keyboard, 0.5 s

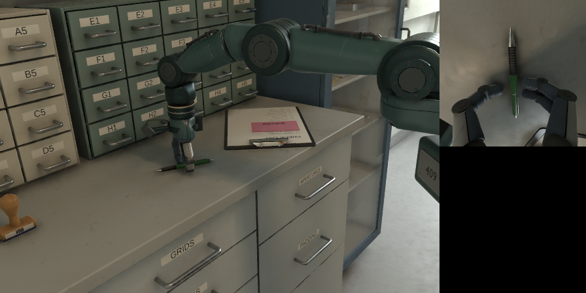R -101 411 873, -2 100 1, -32 -2 95, 25, tips 0 -20 108, 10 19 109, -10 19 109. Camera 412, -2 38 92, 100 6 0

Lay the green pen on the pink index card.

> f1 x11 thumb 0 5 0 index 0 -5 0 middle 0 -5 -1
